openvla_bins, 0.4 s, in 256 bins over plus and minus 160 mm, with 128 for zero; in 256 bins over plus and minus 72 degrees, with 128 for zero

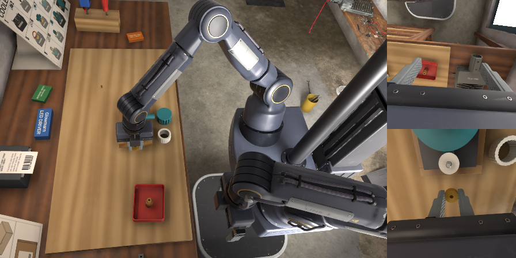R -198 58 1037, -13 52 84, 98 -6 19, 23. L 80 201 734, -12 52 84, 12 85 -51, 110. Base. Camera 1013, 12 -52 -84

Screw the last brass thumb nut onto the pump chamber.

131 100 107 138 85 57 0 128 128 128 128 128 128 255 128 128 128
